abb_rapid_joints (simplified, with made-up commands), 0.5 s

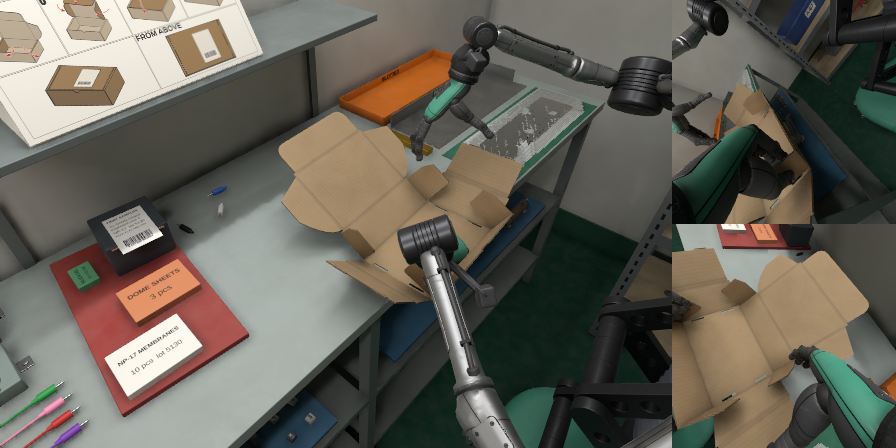R joints 54 41 -38 91 68 -95 12, 504 -200 937, -44 1 -90, 82 42 -40, 96, tips 15 -26 115, 21 119 116, 4 120 117, -12 120 113, -28 115 94. L joints 35 45 -45 114 73 -66 -62, 416 76 853, 30 -4 -95, 21 98 2, 0, tips 16 -40 124, 21 -53 125, 4 -52 125, -13 -49 121, -28 -50 109. Torso joints 271. Base. Camera 242 602 1470, 43 -61 -67, -83 -55 -3
T_ROB_R: MoveAbsJ [54.1,41.0,-38.0,91.4,67.7,-94.7,11.7], v10, fine, tool0;
T_ROB_R: g_MoveTo 96.0;
T_ROB_R: Set_thumb [15.2,-25.8,115.4];
T_ROB_R: Set_index [21.0,119.1,115.6];
T_ROB_R: Set_middle [4.2,120.0,117.2];
T_ROB_R: Set_ring [-12.4,120.2,113.1];
T_ROB_R: Set_little [-28.0,114.8,94.4];
T_ROB_L: MoveAbsJ [34.8,45.5,-45.1,114.5,73.4,-66.2,-61.9], v10, fine, tool0;
T_ROB_L: g_MoveTo 0.0;
T_ROB_L: Set_thumb [15.7,-40.3,123.6];
T_ROB_L: Set_index [20.5,-53.3,125.4];
T_ROB_L: Set_middle [3.7,-51.5,124.7];
T_ROB_L: Set_ring [-12.7,-49.4,121.5];
T_ROB_L: Set_little [-27.8,-50.2,109.2];
Set_torso [271.0];
Set_base [0.0,0.0,0.0];

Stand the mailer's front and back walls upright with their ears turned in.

T_ROB_R: MoveAbsJ [54.2,41.0,-38.0,91.3,67.7,-94.7,11.6], v10, fine, tool0;
T_ROB_R: Set_thumb [15.2,-26.0,115.3];
T_ROB_R: Set_index [21.0,118.4,115.9];
T_ROB_R: Set_middle [3.5,119.9,116.8];
T_ROB_R: Set_ring [-12.5,119.8,113.3];
T_ROB_R: Set_little [-28.6,116.8,92.3];
T_ROB_L: MoveAbsJ [44.6,35.1,-47.5,95.1,82.6,-79.8,-61.0], v200, fine, tool0;
T_ROB_L: Set_thumb [18.9,-67.6,109.6];
T_ROB_L: Set_index [19.4,-35.0,117.4];
T_ROB_L: Set_middle [4.9,-44.2,120.9];
T_ROB_L: Set_ring [-11.5,-45.1,120.1];
T_ROB_L: Set_little [-27.7,-50.1,109.2];
Set_base [0.0,-0.1,0.0];
